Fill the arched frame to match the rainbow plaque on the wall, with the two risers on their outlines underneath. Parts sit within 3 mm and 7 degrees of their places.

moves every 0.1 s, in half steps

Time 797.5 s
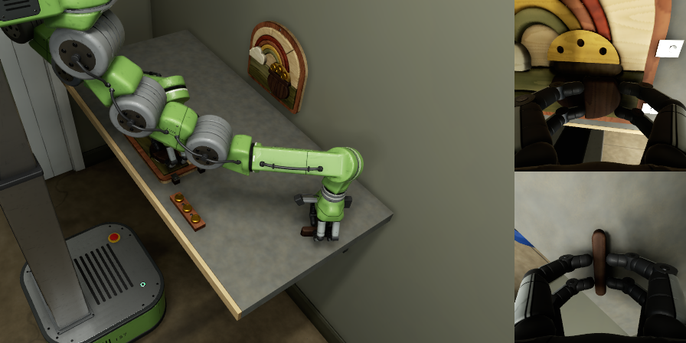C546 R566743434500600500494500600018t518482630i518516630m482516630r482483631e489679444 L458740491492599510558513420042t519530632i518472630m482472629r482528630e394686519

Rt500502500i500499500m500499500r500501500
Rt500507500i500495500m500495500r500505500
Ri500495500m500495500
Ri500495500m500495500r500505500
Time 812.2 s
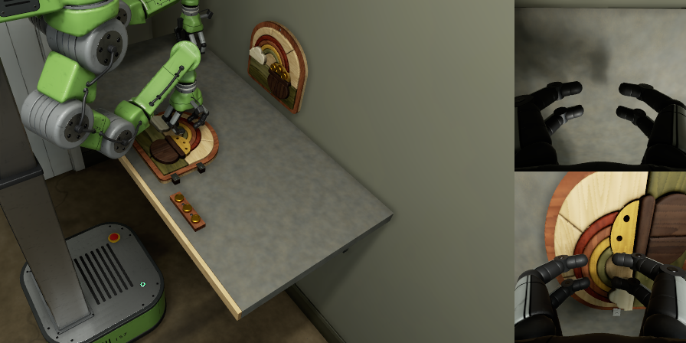C546 R468736519500600499419499441029t518477630i518523631m482523631r482478631e430688454 L461734625500600499559499419045t518530631i518470630m482469630r482531630e407673570

L497496514
R498498493
hold
hold
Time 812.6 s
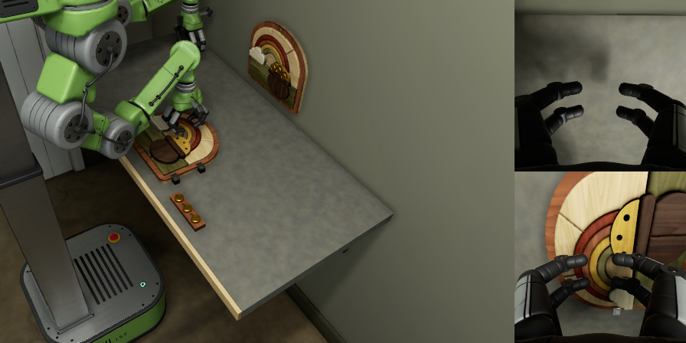C546 R468735518500600500419500441029t518477630i518523631m482523631r482477631e429688454 L461733627501600500559500419045t518530631i518470630m482469630r482531630e407672571

L500500500
hold
R499500497 L499498497
R499500496 L499498496
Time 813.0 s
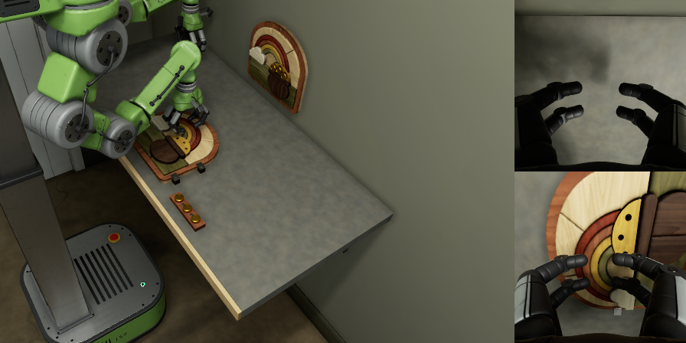C546 R468735519500600500419500441029t518477630i518523631m482523631r482477631e429688454 L461734628501600500559500419045t518530631i518470630m482469630r482531630e407673571

hold
hold
hold
hold
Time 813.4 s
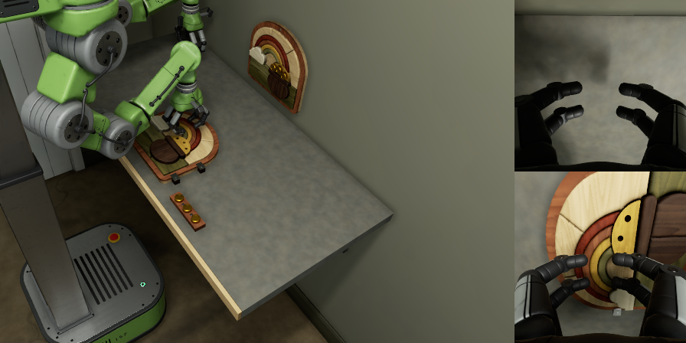C546 R468736518500600500419500441029t518477630i518523631m482523631r482477631e429688454 L461734627501600500559500419045t518530631i518470630m482469630r482531630e408673571

B496494500
B489485500
B481474500
L501490485502502501500 B474465499
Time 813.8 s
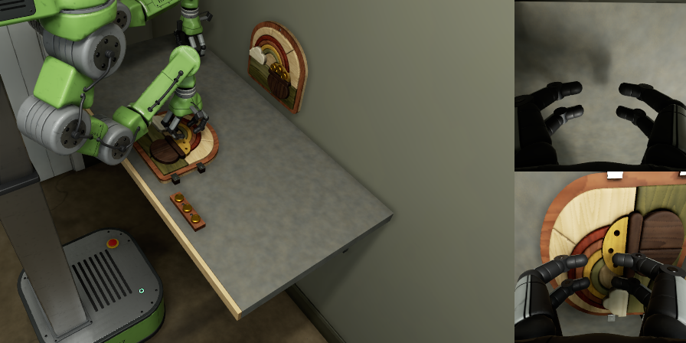C546 R468736510500600499419499441029t518477630i518523631m482523631r482477631e429688446 L461734619501600500558499419045t518530631i518470630m482469630r482531630e407673563

L499490485 B469457499
B465452499
B463449499
B463449499
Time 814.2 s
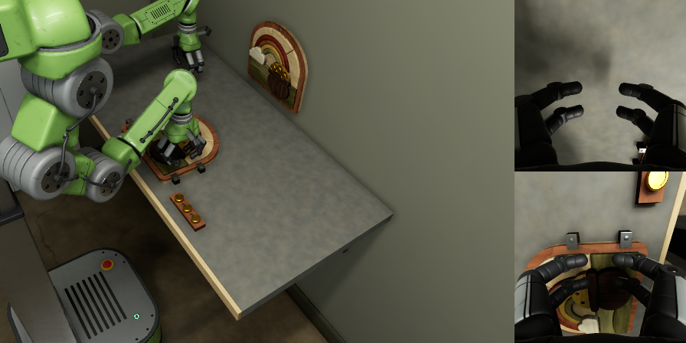C546 R469735482500600500419500441029t518477630i518523631m482523631r482477631e429688421 L462733591500600500557500418045t518530631i518470630m482469630r482531630e408673538

B465452499
B468456499
B473463500
B479471500
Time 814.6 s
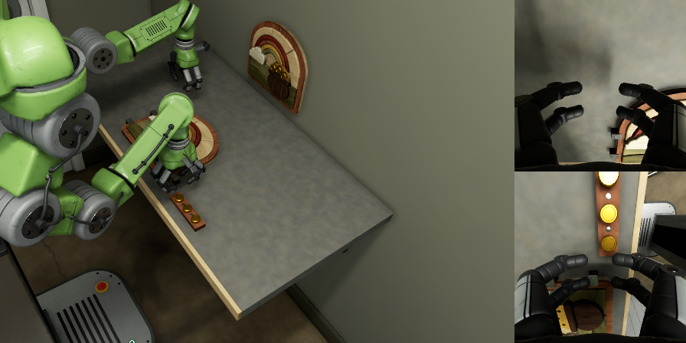C546 R469735459500600500419500441029t518477630i518523631m482523631r482477631e430688397 L462733568500600501557500418045t518530631i518470630m482469630r482531630e408672515

B487481500
B494492499
hold
hold
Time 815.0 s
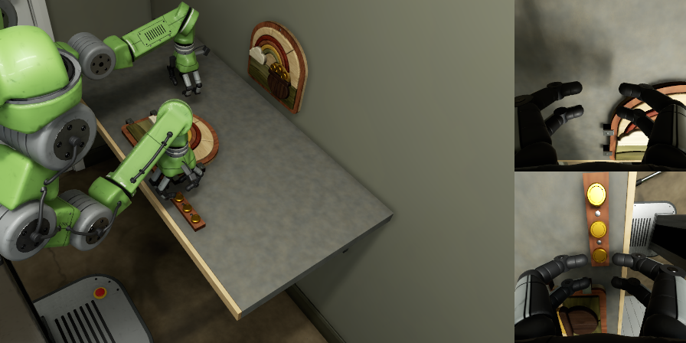C546 R469736456500600500419500441029t518477630i518523631m482523631r482477631e429688391 L462734564500600500557500418045t518530631i518470630m482469630r482531630e408672509

hold
hold
hold
hold
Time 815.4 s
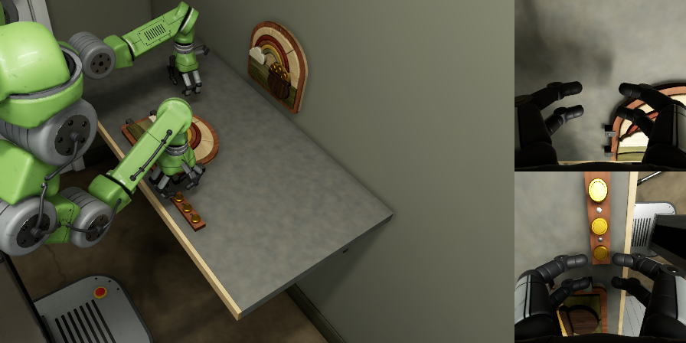C546 R469735456500600500419500441029t518477630i518523631m482523631r482477631e429688391 L462733565500600500557500418045t518530631i518470630m482469630r482531630e408672509

hold
hold
hold
R497508503
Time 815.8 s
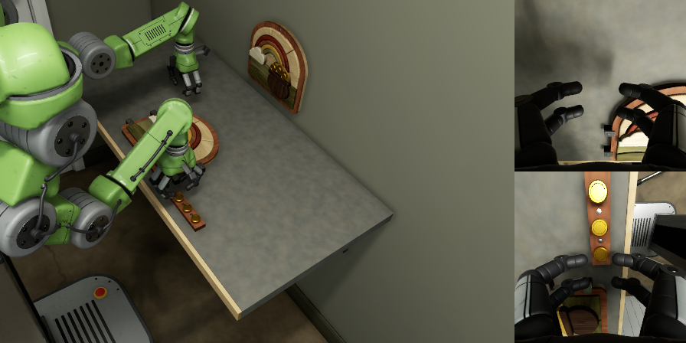C546 R469736456500600500419500441029t518477630i518523631m482523631r482477631e429688391 L462734565500600500557500418045t518530631i518470630m482469630r482531630e408672509

R492518504500498500500
R493522502
R495520502500498500500
R497514503
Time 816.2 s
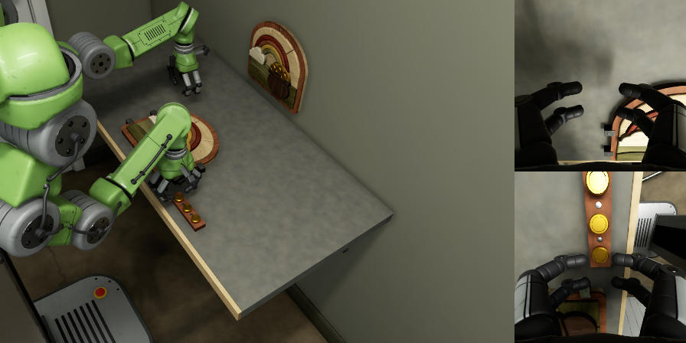C546 R468740457500600499420499440029t518477630i518523631m482523631r482477631e429690392 L462733565500600500557500418045t518530631i518470630m482469630r482531630e408672509

R497508501
hold
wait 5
R499498497
hold
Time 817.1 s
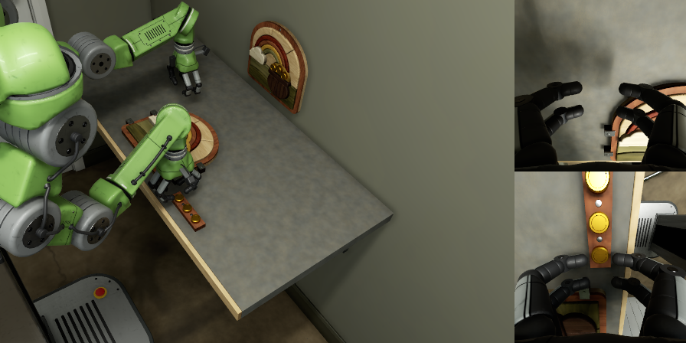C546 R468741457500600499420499440029t518477630i518523631m482523631r482477631e429691392 L462734565500600500557500418045t518530631i518470630m482469630r482531630e408672509

hold
hold
R499502497
R499506497500498500500
R498508499
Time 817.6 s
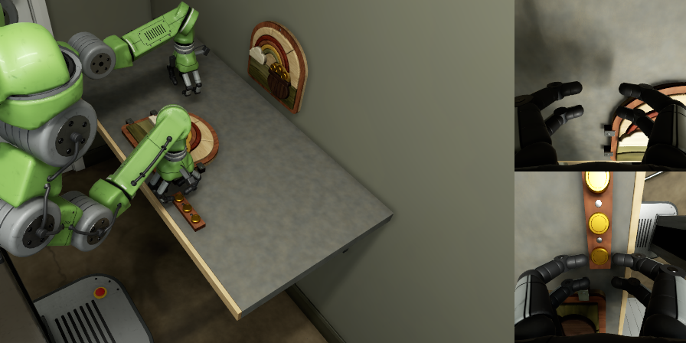C546 R467742457500600499420499440029t518477630i518523631m482523631r482477631e429691391 L462734565500600500557500418045t518530631i518470630m482469630r482531630e408672509

R498508499
R498508499
R499508497
R499506497
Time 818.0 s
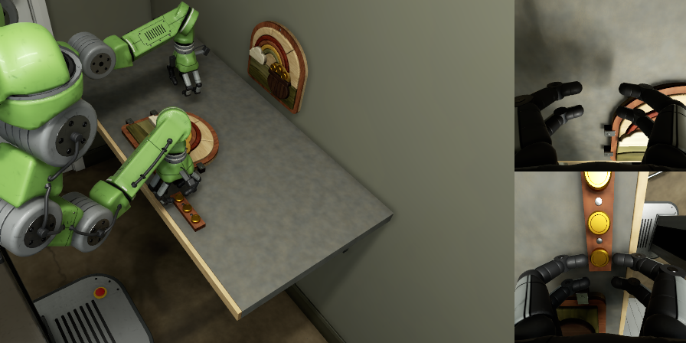C546 R467744457500600499420499440029t518477630i518523631m482523631r482477631e429692391 L462734565500600500557500418045t518530631i518470630m482469630r482531630e408672509

hold
hold
Rt500504501i500497500m500497500r500503500
Rt500506501i500495500m500495500r500505500
Rm500495500r500505500
